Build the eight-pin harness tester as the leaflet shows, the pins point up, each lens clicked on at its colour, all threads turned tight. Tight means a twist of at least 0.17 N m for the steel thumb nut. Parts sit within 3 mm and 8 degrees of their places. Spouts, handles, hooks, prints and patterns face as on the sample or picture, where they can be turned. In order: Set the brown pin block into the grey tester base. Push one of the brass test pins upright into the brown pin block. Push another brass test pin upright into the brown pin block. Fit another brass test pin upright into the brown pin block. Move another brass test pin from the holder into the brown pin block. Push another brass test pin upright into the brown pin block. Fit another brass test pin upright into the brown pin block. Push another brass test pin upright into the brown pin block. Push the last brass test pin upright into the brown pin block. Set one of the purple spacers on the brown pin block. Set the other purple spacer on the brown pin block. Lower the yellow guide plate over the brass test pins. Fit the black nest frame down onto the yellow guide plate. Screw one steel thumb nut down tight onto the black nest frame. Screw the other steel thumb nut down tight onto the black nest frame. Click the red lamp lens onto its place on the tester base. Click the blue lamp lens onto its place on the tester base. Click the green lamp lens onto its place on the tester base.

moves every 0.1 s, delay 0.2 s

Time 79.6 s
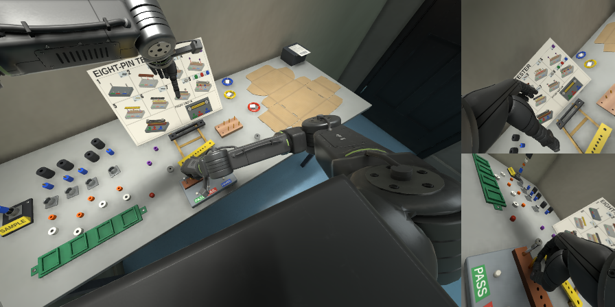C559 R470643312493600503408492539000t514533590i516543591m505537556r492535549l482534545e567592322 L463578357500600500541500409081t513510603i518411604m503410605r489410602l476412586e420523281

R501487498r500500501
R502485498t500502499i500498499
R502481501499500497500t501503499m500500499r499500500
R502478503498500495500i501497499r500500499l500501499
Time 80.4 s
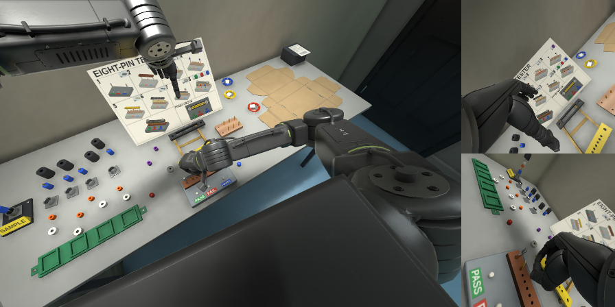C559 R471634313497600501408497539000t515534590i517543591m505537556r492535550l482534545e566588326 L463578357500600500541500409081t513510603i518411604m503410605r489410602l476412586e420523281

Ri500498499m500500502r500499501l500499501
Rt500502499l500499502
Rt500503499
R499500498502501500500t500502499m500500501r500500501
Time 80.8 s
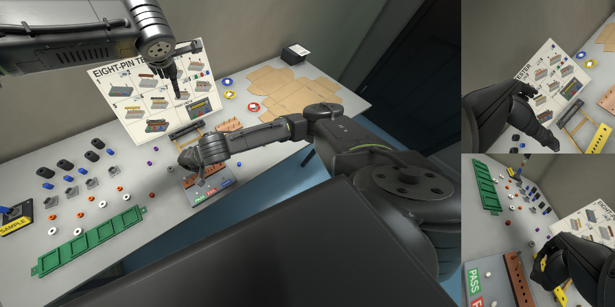C559 R471631314500600500408500539000t515533590i516543592m505537555r492536549l482534544e565585327 L463578357500600500541500409081t513510603i518411604m503410605r489410602l476412586e420523281

R498503495505502499500t500499500i499502500m500500502r500500502l500500501
R497505492509503499500t500495500i499507500m500500504r500500503l500500503
R496507490512504499500t500493500i498509500m500500504r500500503
R496508490513505499500i499508500m500500504
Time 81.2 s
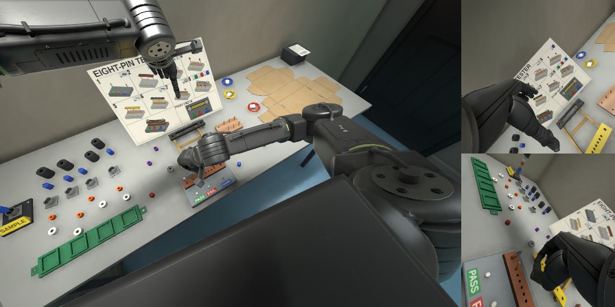C559 R471632314500600502408499540000t514533590i516543591m505537557r492535551l482534546e565586327 L463578357500600500541500409081t513510603i518411604m503410605r489410602l476412586e420523281

R496508490514506499500r500500502l500500501
R493507487512505499500l500500501e473502502
R491508485510504500500e455465522
R497511494509503499500r500499501e449439532
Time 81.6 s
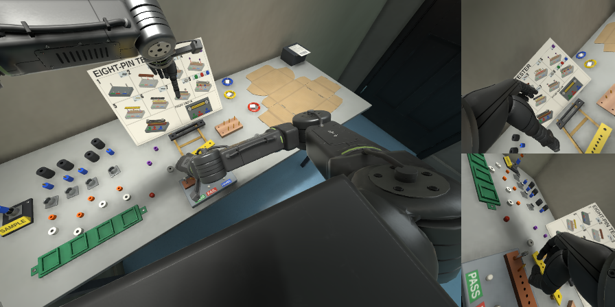C559 R470634311502599516411495544005t514527590i515552591m506537562r492535554l482534549e560591325 L463578357500600500541500409081t513510603i518411604m503410605r489410602l476412586e420523281

R503514504507503498500e463449524
R506516508e484475510
R505517505i499501502l500499501
R503512503i500500501
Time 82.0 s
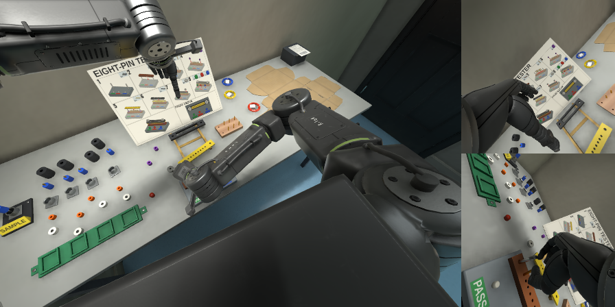C559 R469638309503596527413489547005t514526590i515552590m506537562r492534555l482534549e545578332 L463578357500600500541500409081t513510603i518411604m503410605r489410602l476412586e421523281

R502507500
R501504500
hold
hold
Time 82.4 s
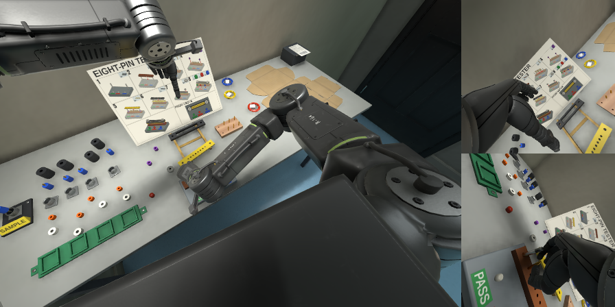C559 R470643311504596528413490548006t514526590i515553592m506537562r492534555l482533550e544578332 L463578357500600500541500409081t513510603i518411604m503410605r489410602l476412586e420523281

hold
R500499499
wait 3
R501499499
hold
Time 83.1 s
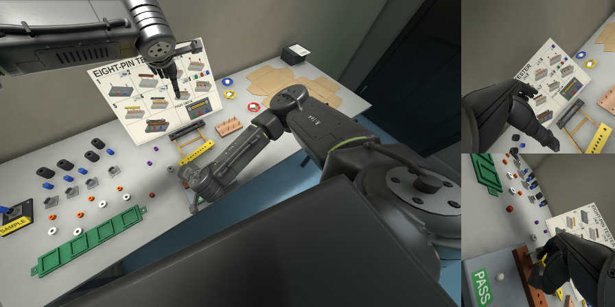C559 R470643311505596528413490548006t514526590i515553592m506537562r492534555l482533550e545578332 L463578357500600500541500409081t513510603i518411604m503410605r489410602l476412586e420523281

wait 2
Rt500502501i500497500
Rt500504500i500495500
Rt500504500i500495500
Rt500504500i501495500
Ri501495500
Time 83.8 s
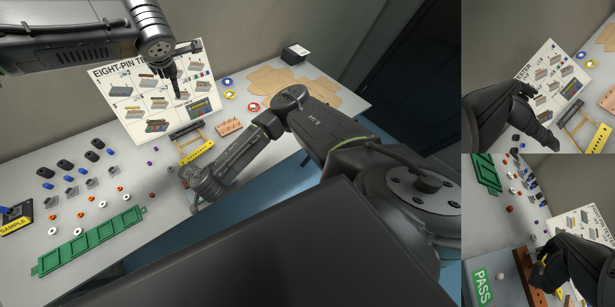C559 R470643311505596528413490548003t514528591i515551592m506537562r492534555l482533550e545578332 L463578357500600500541500409081t513510603i518411604m503410605r489410602l476412586e420523281

Rt500503500i501495499
Rt500499499i500499499
Rt500501498i500497498l501500499
Rt501504497i501495497m500500497r500500497l501500498
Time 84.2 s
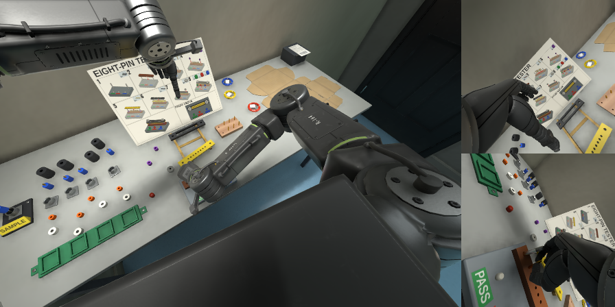C559 R470643311505596528413490548000t514531591i516546593m506537562r492534555l482533550e545578332 L463578357500600500541500409081t513510603i518411604m503410605r489410602l476412586e420523281

Ri501496497
Rt501505498i501495498l501500498
Rm500500497r500500498l501500498
Rr500500498
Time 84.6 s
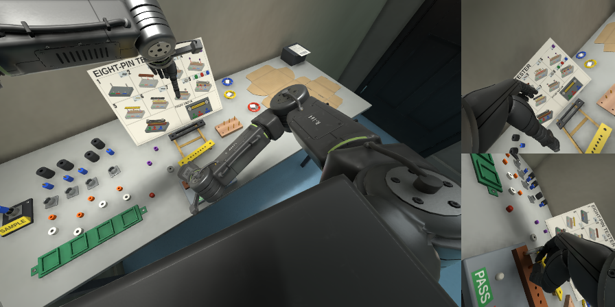C559 R470643311505596528413490548000t514531590i516544591m506537560r492534553l482533549e545578332 L463578357500600500541500409081t513510603i518411604m503410605r489410602l476412586e420523281

Rm500500497r500500498l500500498
Rm500500497r500500498l500500498
hold
Rm500500498r500500498l500500498
R500500500498500501500
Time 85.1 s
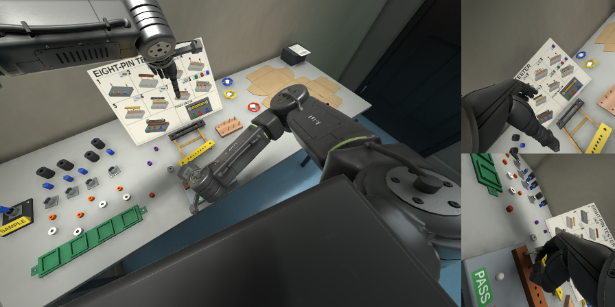C559 R470643311505596528413490548000t514531590i516544592m506537555r492534550l483533546e545578332 L463578357500600500541500409081t513510603i518411604m503410605r489410602l476412586e420523281

R500499500496500502500m500501498r499501498l500501499
R501499501493500502500
R501499501492500502500
R501500502491500502500
R501500502491500503500r500501499l500501499
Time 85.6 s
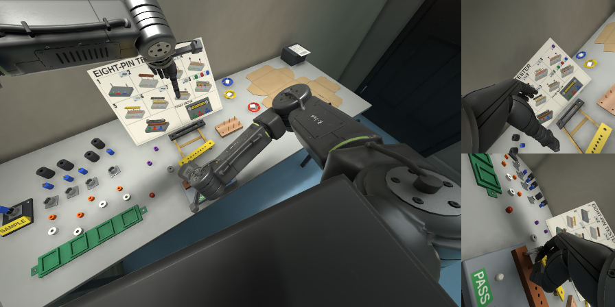C559 R470643311503597524413491548000t514531590i516544592m506538553r492534548l482533544e547577332 L463578357500600500541500409081t513510603i518411604m503410605r489410602l476412586e420523281

R501500502490500503500
R501500502491500503500
R501499502492500503500
R501499501493500502500
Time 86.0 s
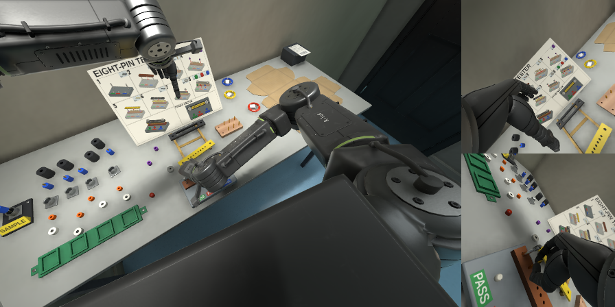C559 R470643312500599513413494549000t514531590i516544592m506538553r492535547l482534543e551576333 L463578357500600500541500409081t513510603i518411604m503410605r489410602l476412586e420523281

hold
hold
hold
R500500499t501506498i501494497r500501500
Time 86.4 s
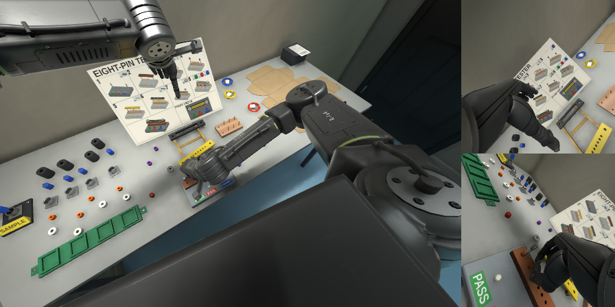C559 R470643312498600504413496550000t514531590i516544592m506538553r492535547l482535543e554575333 L463578357500600500541500409081t513510603i518411604m503410605r489410602l476412586e420523281

R500501499t502509496i502491494
R500502499t502510495i502490493
R500503499t502511495
R500503499
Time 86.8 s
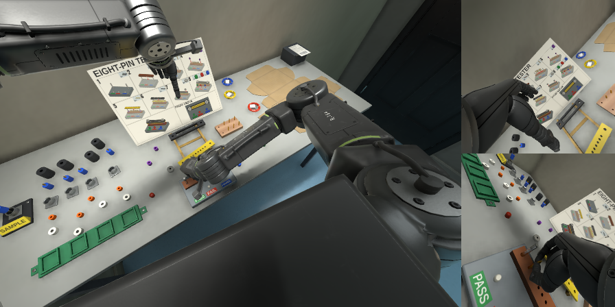C559 R470643312498600504413496550000t514531590i516544592m506538553r492536547l482535543e555575333 L463578357500600500541500409081t513510603i518411604m503410605r489410602l476412586e420523281

R500503499e498500500
Ri502489493l500501500e498498501
R500502499
hold
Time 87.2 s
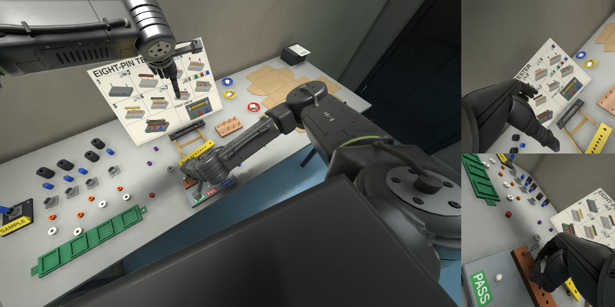C559 R470644312498600504413496550000t514531590i516544592m506538553r492536547l482535543e554576333 L463578357500600500541500409081t513510603i518411604m503410605r489410602l476412586e420523281

hold
hold
Rt501508496i501492495
Rt500503499i500497499
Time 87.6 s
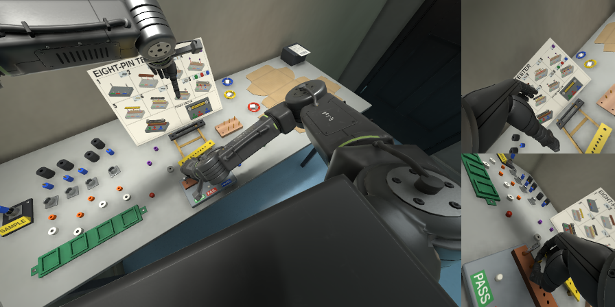C559 R470644312498600504413496550000t514531590i517544592m506538553r492536547l482535543e554575333 L463578357500600500541500409081t513510603i518411604m503410605r489410602l476412586e420523281

Rt500499500i500501500
Rt500498500
Rt500498500i500502500
Rt500497500i500502500
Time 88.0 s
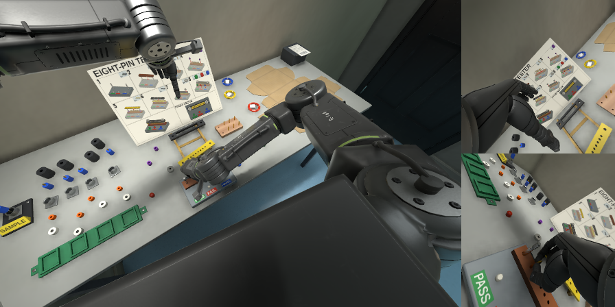C559 R470645312498600504413496550000t514531590i516545592m506538553r492536547l482535543e554575333 L463578357500600500541500409081t513510603i518411604m503410605r489410602l476412586e420523281

Rt501495500i500507500m500500501r500499501l500499501
Ri499507500m500499505r500500503l500500502
Rt500498500i499505499m500498506r500500504l500499503
Rm500499506r500499503l501498505
R500498499t500501500m500500505r500497504
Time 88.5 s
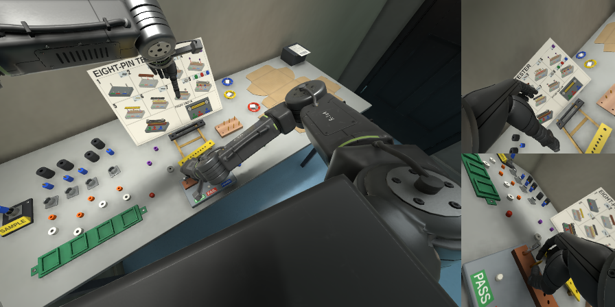C559 R470645312498600504413496550006t515526590i516552592m506537555r492536549l481535544e554575333 L463578357500600500541500409081t513510603i518411604m503410605r489410602l476412586e420523281

R500491499r500498503l500500502
R501484499500500501500r500499503l500500501
R504482496500500502500m500500501l500500501
R508485494500500503500
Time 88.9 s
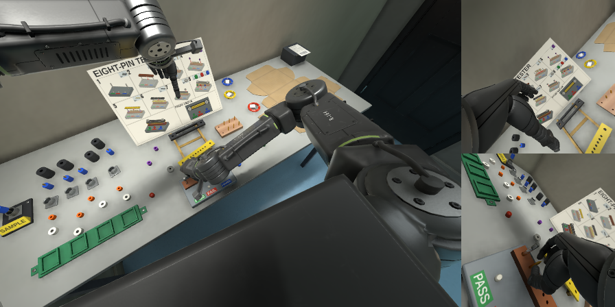C559 R470643312498600504413496550006t515526590i515553591m506537561r492533553l482533548e554575333 L463578357500600500541500409081t513510603i518411604m503410605r489410602l476412586e420523281

R509493493500500503500r500500501
R508499495500500503500l500500501
hold
R502501498
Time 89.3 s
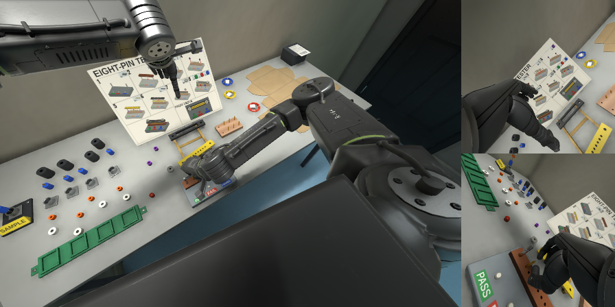C559 R472639311495600504414493550006t515526590i515553591m506537562r492533555l482533549e558574333 L463578357500600500541500409081t513510603i518411604m503410605r489410602l476412586e420523281

hold
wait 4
R500501500
R500502500
R500504500
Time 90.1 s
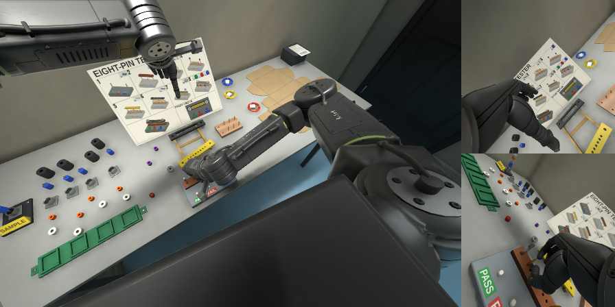C559 R473639310493600504414492550006t515526590i515553591m506537562r492533555l482533550e559574333 L463578357500600500541500409081t513510603i518411604m503410605r489410602l476412586e420523281

R500504500
R500505500
R500507500
R501510499i499500501
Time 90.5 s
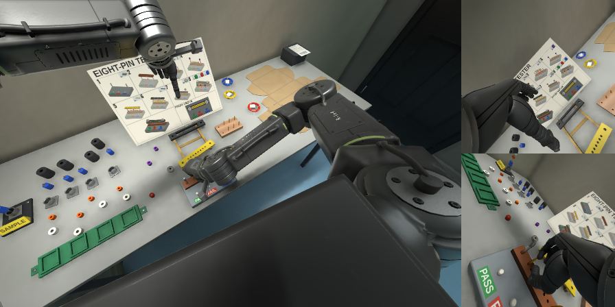C559 R473641311493600504414492550006t515526590i515552591m506537562r492533555l482533550e559575333 L463578357500600500541500409081t513510603i518411604m503410605r489410602l476412586e420523281

R501512499500500500500i499501502e499504499
hold
Ri499502504
hold
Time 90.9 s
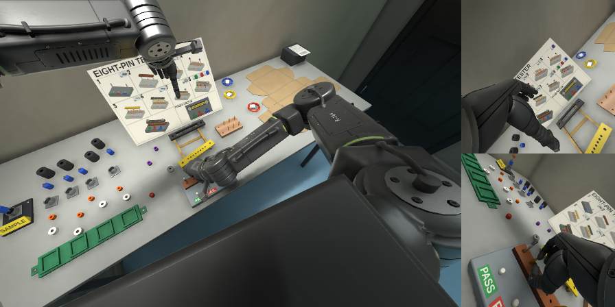C559 R473643311493600504414492550004t515526590i515550589m506537562r492533555l482533550e559576333 L463578357500600500541500409081t513510603i518411604m503410605r489410602l476412586e420523281

Ri498504506
hold
R502504500i498506507
R502496502
R505487508i498507507
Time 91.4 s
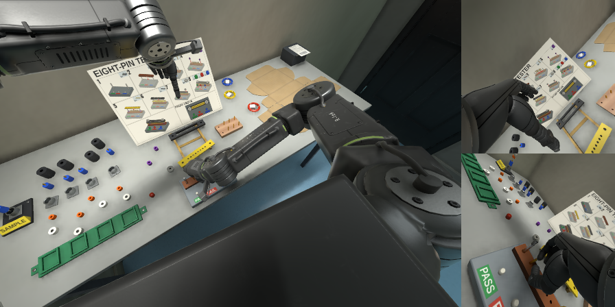C559 R473643311492600504414491550004t515527590i516550589m506537562r492533555l482533550e559576333 L463578357500600500541500409081t513510603i518411604m503410605r489410602l476412586e420523281

R511483523500502499500
R518482539499503499500i499504502
R524486552499505499500i501498497e531469502
R526490557499506498500i501496496
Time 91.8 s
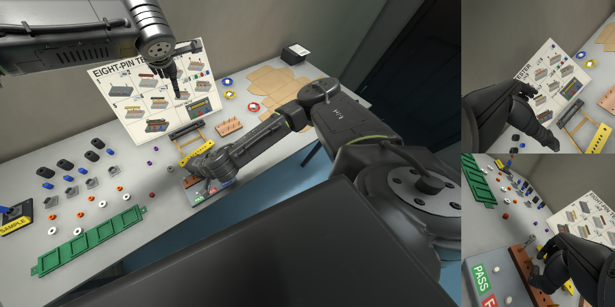C559 R475639314493600504414492550007t515526590i514556596m506537562r492533555l482533550e562573333 L463578357500600500541500409081t513510603i518411604m503410605r489410602l476412586e421523281

R527494559499507498500
R526497561499507498500
R527499561499507498500
R527501560499507498500
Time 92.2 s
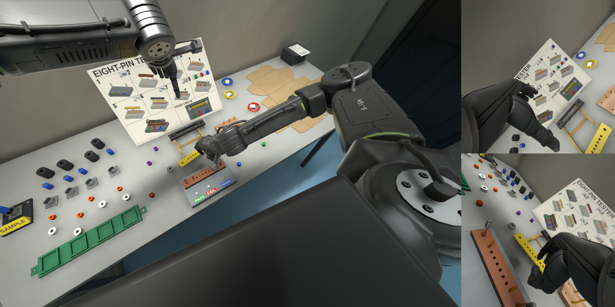C559 R483636333495600503417494556006t515526590i515553592m506537562r492533555l482533550e572563333 L463578357500600500541500409081t513510603i518411604m503410605r489410602l476412586e420522281

R527503560499508498500e506484500
R526504559499507498500
R526508558499506498500
R524511553499505498500
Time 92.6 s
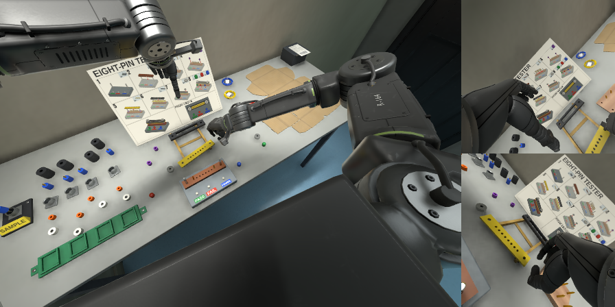C559 R492636354497600501422497562006t515526590i515553592m506537562r492533555l482533550e578558332 L463578357500600500541500409081t513510603i518411604m503410605r489410602l476412586e420523281

R518515541500504499500
R511517526
R506513512
R502507503
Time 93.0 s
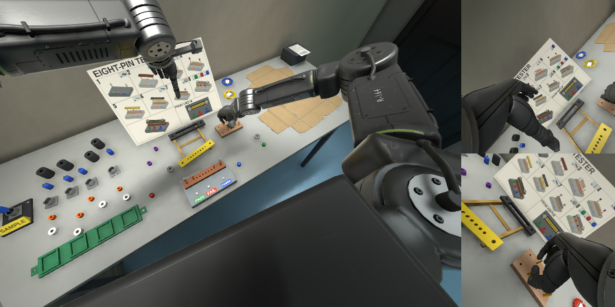C559 R500640373499600499426500567006t515526590i515553592m506537562r492533555l482533550e576555333 L463578357500600500541500409081t513510603i518411604m503410605r489410602l476412586e420523281

hold
hold
hold
hold
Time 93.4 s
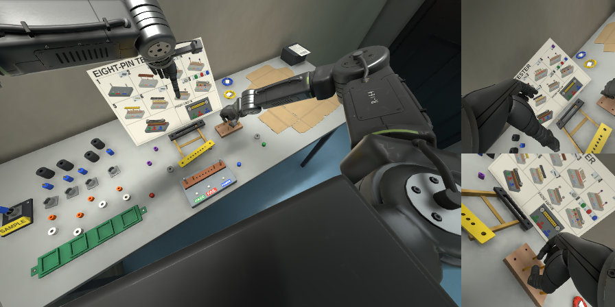C559 R502644376499600500427500568006t515526590i515553592m506537562r492533555l482533550e575557334 L463578357500600500541500409081t513510603i518411604m503410605r489410602l476412586e420522281

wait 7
R499505498500501499500
R500511497
R500516497
R500517497
R499515498
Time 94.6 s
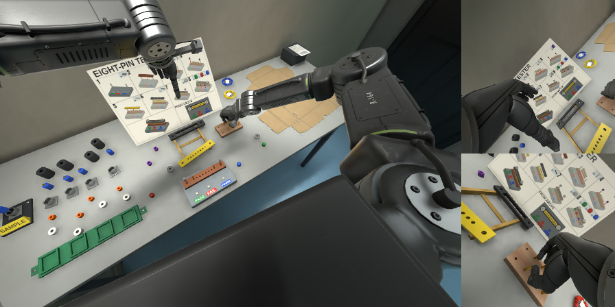C559 R502645376500600500427500568006t515526590i515553592m506537562r492533555l482533550e574558334 L463578357500600500541500409081t513510603i518411604m503410605r489410602l476412586e420522281

R500512498
R499507498
R500503499
hold
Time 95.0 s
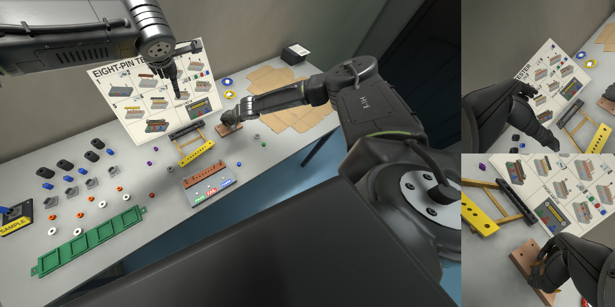C559 R502651376500600500427500569006t515526590i515553592m506537562r492533555l482533550e573562333 L463578357500600500541500409081t513510603i518411604m503410605r489410602l476412586e420522281

hold
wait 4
Rt500503500i501495500
hold
Ri501495500
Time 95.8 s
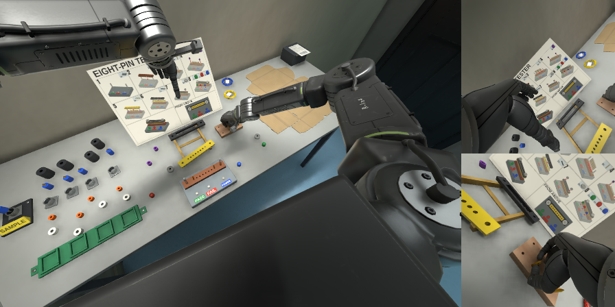C559 R502652376500600500427500569006t515526590i515553592m506537562r492533555l482533550e573563333 L463578357500600500541500409081t513510603i518411604m503410605r489410602l476412586e420523281

Rt500503500i501494500
hold
Rt500503500i500495499
Rt500500499i500499499
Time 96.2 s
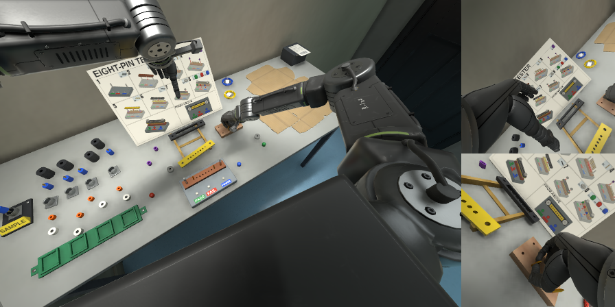C559 R502652376500600500427500569000t515529590i516547592m506537562r492533555l482533550e573563333 L463578357500600500541500409081t513510603i518411604m503410605r489410602l476412586e420522281

Rt500502498i500497497m500500499r500501499l501500499
Rt501504497i501495496m500500497r500500497l501500498
hold
R499494498t501505498i501495498m500500497l501500498
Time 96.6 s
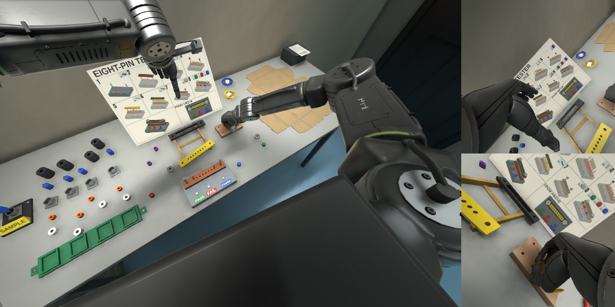C559 R502652376500600500427500569000t515530590i516544592m506537562r492534555l482533550e573563333 L463578357500600500541500409081t513510603i518411604m503410605r489410602l476412586e420523281

R499484497m500500497r500500498l500500498
R495475487501500500500r500500498e505486501
R488472472m500500497r500500498l500500498e509488499
R480474457501500501500
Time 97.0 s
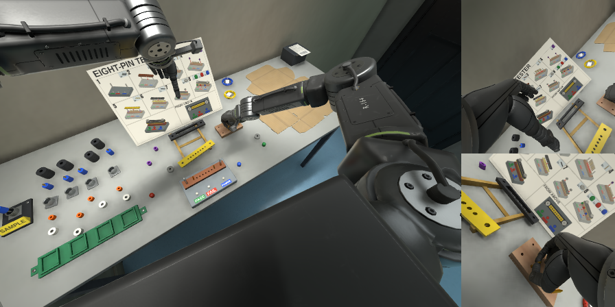C559 R502650376500600500427500569000t515531590i516544592m506537558r492533552l483533547e573562333 L463578357500600500541500409081t513510603i518411604m503410605r489410602l476412586e420522281

R475479448501501501500i501495497m500500498r500500498l500501498
R473484444501501501500m500500498r500500498
R473487442502501502500
R473490441t500504498m500501498r500501499l500501498
